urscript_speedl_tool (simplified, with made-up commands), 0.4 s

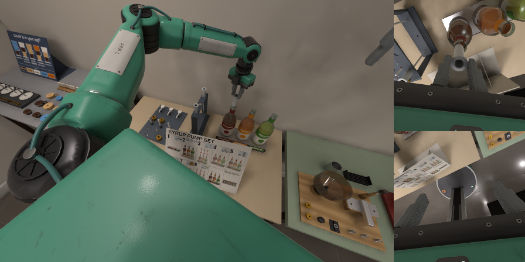R 350 121 206, 0 100 0, 82 0 -58, 110. L 195 462 549, 1 100 0, 63 -1 -78, 27. Base. Head 35 54. Camera 831, 0 82 58, 100 0 0

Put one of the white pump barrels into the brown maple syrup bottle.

right: speedl(in_tool([0.000, 0.000, 0.000, 0.00, 0.00, 0.00]), a=5)
right: rq_move(0)
left: speedl(in_tool([-0.001, 0.000, 0.053, 0.00, 0.00, 0.00]), a=5)
left: rq_move(253)
set_base([0.000, 0.000, 0.000])
set_head([0.00, 0.00])
